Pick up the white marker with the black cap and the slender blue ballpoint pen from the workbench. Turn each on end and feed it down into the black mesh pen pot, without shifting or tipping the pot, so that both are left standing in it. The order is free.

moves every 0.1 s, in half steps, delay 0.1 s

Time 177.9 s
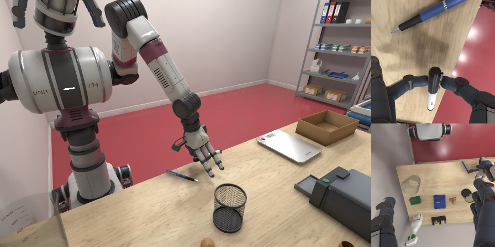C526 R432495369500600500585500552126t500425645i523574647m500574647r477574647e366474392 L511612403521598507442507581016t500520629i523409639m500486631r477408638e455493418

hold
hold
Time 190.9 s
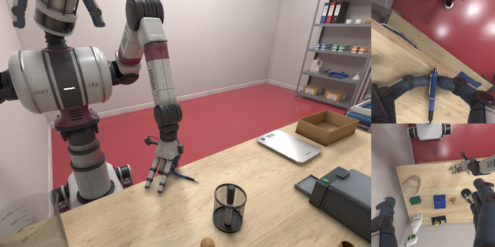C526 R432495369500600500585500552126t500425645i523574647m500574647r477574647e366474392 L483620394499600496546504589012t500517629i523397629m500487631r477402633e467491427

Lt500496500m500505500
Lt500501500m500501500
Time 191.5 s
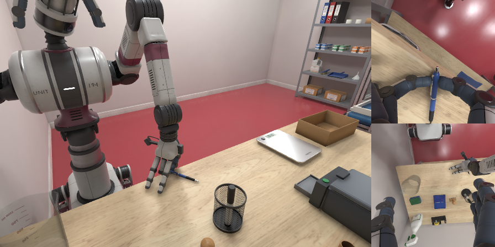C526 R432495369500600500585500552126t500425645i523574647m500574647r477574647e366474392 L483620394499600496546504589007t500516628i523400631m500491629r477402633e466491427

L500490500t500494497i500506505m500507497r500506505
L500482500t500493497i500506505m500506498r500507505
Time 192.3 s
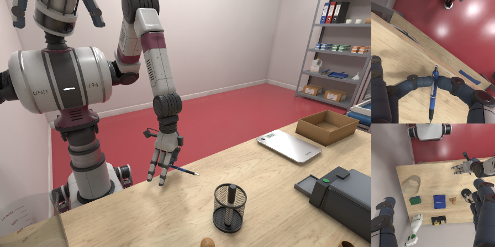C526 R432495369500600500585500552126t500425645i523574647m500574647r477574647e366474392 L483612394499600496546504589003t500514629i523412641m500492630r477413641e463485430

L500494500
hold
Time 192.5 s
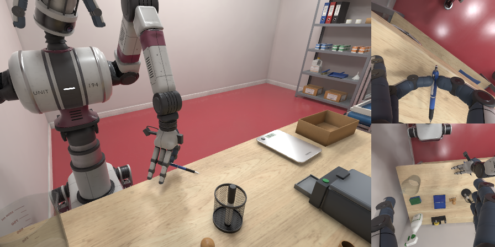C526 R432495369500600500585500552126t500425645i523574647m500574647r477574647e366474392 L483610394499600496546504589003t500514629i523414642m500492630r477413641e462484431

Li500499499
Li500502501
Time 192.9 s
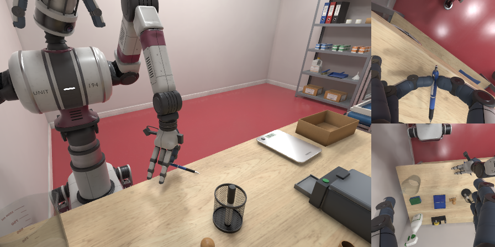C526 R432495369500600500585500552126t500425645i523574647m500574647r477574647e366474392 L483610394499600496546504589003t500514629i523413641m500492630r477413642e462484431

hold
Lt500493495i500504502
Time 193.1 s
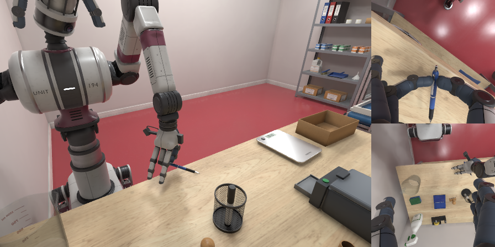C526 R432495369500600500585500552126t500425645i523574647m500574647r477574647e366474392 L483610394499600496546504589003t500514629i523415642m500492630r477413642e462484431

hold
Li500504502
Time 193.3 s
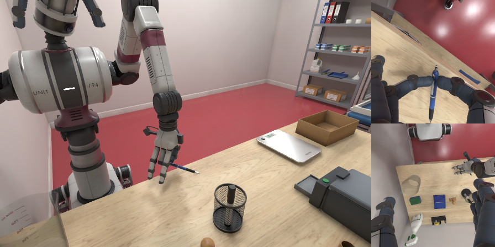C526 R432495369500600500585500552126t500425645i523574647m500574647r477574647e366474392 L483610394499600496546504589003t500514629i523417643m500492630r477413642e462484431

hold
hold
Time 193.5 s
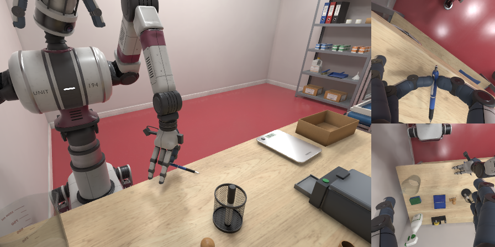C526 R432495369500600500585500552126t500425645i523574647m500574647r477574647e366474392 L483610394499600496546504589003t500514629i523419644m500492630r477413642e462484431

hold
L503480497496494511500
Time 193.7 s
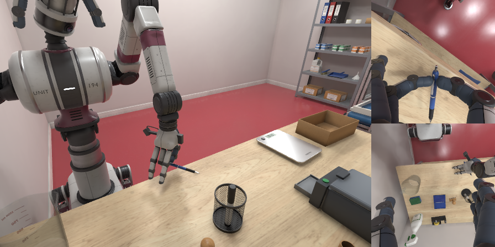C526 R432495369500600500585500552126t500425645i523574647m500574647r477574647e366474392 L483610394499600496546504589003t500514629i523420644m500492630r477413642e462484431

L508456494491488519500
L517428488485480531500
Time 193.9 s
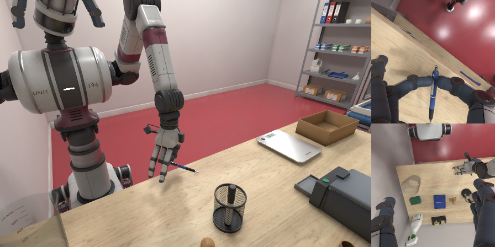C526 R432495369500600500585500552126t500425645i523574647m500574647r477574647e366474392 L483608393494600494543508590003t500514629i523420644m500492630r477413642e464483433

L523412483481474541500
L527406477481472546500
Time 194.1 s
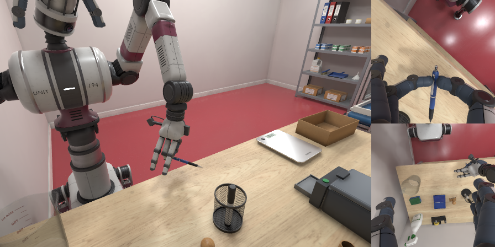C526 R432495369500600500585500552126t500425645i523574647m500574647r477574647e366474392 L485599392483598487534518592003t500514629i523420644m500492630r477413642e470481442

L531410471481472546500
L533414466479472546500
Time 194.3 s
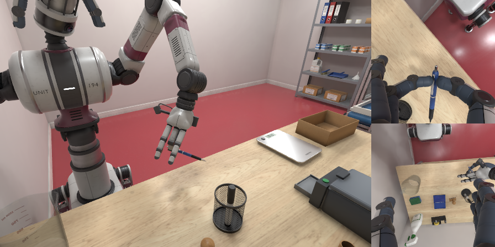C526 R432495369500600500585500552126t500425645i523574647m500574647r477574647e366474392 L488589389470593478521529593003t500514629i523420644m500492630r477413642e478481453

L536416462479472546500e555528557
L540422461479470546500e549534542
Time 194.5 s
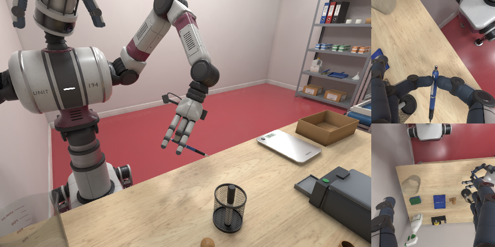C526 R432495369500600500585500552126t500425645i523574647m500574647r477574647e366474392 L491580385458584467506539592003t500514629i523420644m500492630r477413642e485483460

L540428456478470545500
L541436454478470545500
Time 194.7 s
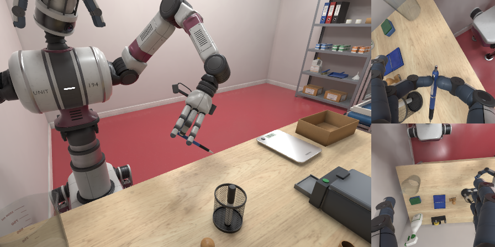C526 R432495369500600500585500552126t500425645i523574647m500574647r477574647e366474392 L495572381449574456489545588003t500514629i523420645m500492630r477413642e490486465

L544442450479472546500
L544450450479472546500
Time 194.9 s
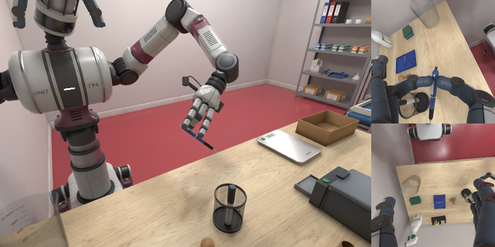C526 R432495369500600500585500552126t500425645i523574647m500574647r477574647e366474392 L499565376443561445473549583003t500514629i523420645m500492630r477413642e495491468

L545456448479470546500
L546464445479470546500
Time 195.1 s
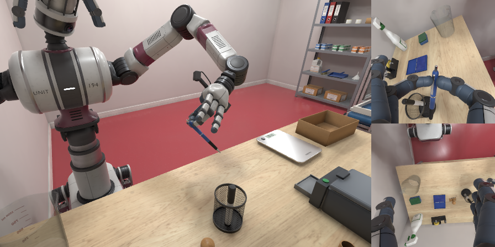C526 R432495369500600500585500552126t500425645i523574647m500574647r477574647e366474392 L504559371440547435456549576003t500514629i523420645m500492630r477413642e499497469

L546472445478470545500
L546482445478470545500
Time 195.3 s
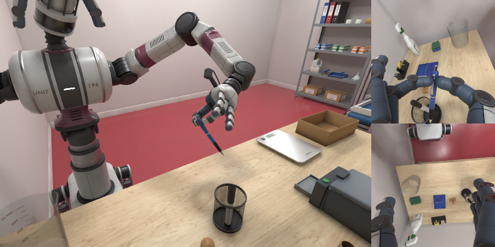C526 R432495369500600500585500552126t500425645i523574647m500574647r477574647e366474392 L509555365441532426441546567003t500514629i523420645m500492630r477413642e503503469

L544490446478470545500
L541498449479472542500i500501500m500507497
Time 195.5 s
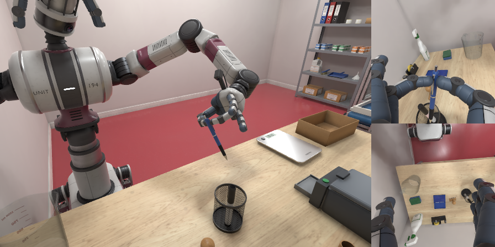C526 R432495369500600500585500552126t500425645i523574647m500574647r477574647e366474392 L514553359445517418428540556003t500514629i523420645m500492630r477413642e506509469

L535506456483476536500
L525510467488482527500
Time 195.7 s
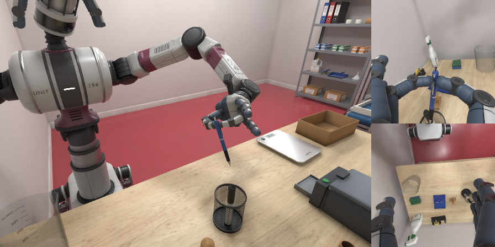C526 R432495369500600500585500552126t500425645i523574647m500574647r477574647e366474392 L518552354452503412418533546003t500514629i523421645m500492630r477413642e509515467

L513508479492488517500t500493495i500501500
L504504489495494509500
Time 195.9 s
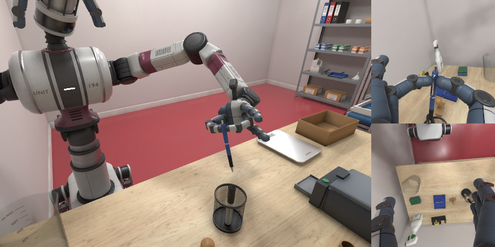C526 R432495369500600500585500552126t500425645i523574647m500574647r477574647e366474392 L521553351457496410413527541003t500513629i523421645m500492631r477413642e510520466

hold
hold
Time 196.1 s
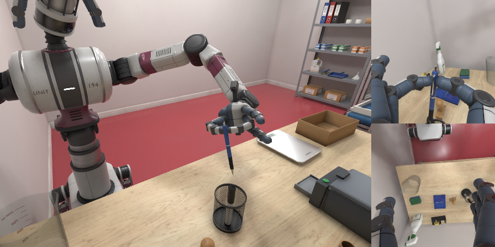C526 R432495369500600500585500552126t500425645i523574647m500574647r477574647e366474392 L521553350458493409412526539003t500513629i523422645m500492631r477413642e511522466

hold
L501518497
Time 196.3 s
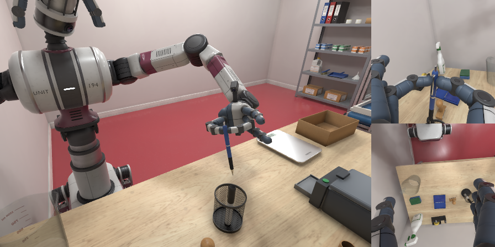C526 R432495369500600500585500552126t500425645i523574647m500574647r477574647e366474392 L521553350458493409411526539003t500513629i523422645m500492631r477413642e511522466

L500538496498500501500
L500562496e503532477
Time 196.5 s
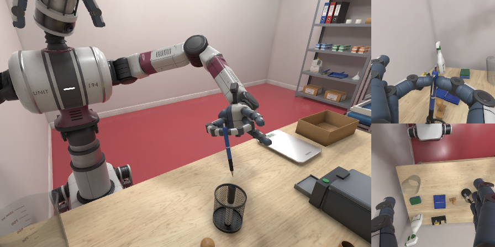C526 R432494369500600500585500552126t500425645i523574647m500574647r477574647e366474392 L521555350458493409412526539003t500513629i523422645m500492631r477413642e511523465

L501578497
L499584498
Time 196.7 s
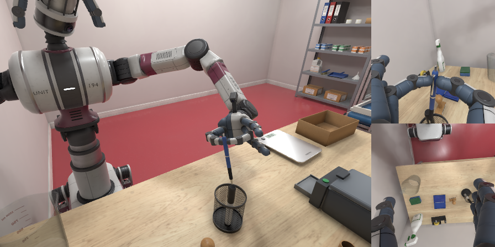C526 R432495369500600500585500552126t500425645i523574647m500574647r477574647e366474392 L522562350458492409411526539003t500513629i523422645m500492631r477413642e511526463

L500586500
L502584499
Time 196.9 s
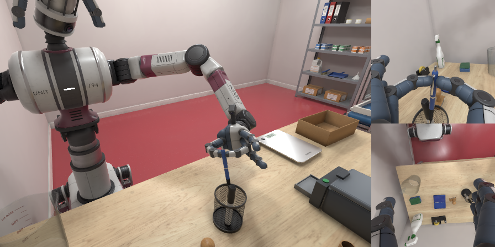C526 R432495369500600500585500552126t500425645i523574647m500574647r477574647e366474392 L521571349458492409411526539003t500513629i523422645m500492631r477413642e512531460

L500582500
L500568500
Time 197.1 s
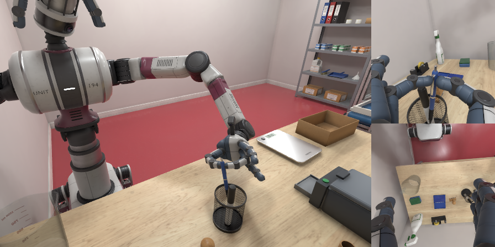C526 R432495369500600500585500552126t500425645i523574647m500574647r477574647e366474392 L522580349458492409411526539003t500513629i523422645m500492631r477413642e512537458

L500552500
L500532500
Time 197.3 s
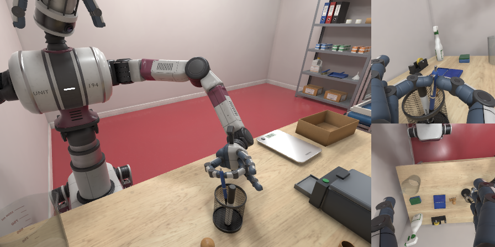C526 R432495369500600500585500552126t500425645i523574647m500574647r477574647e366474392 L522587349458492409411526539003t500513629i523422645m500492631r477413642e512542456

L499520498t500495496m500506497
L500512500t500498499m500502499
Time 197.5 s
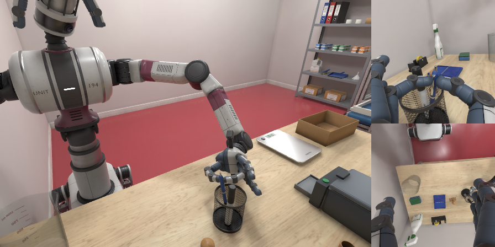C526 R432495369500600500585500552126t500425645i523574647m500574647r477574647e366474392 L522590349458492409411526539003t500513629i523422645m500492631r477413642e511545454

L500508500t500501500m500499500
Lt500502500m500498500
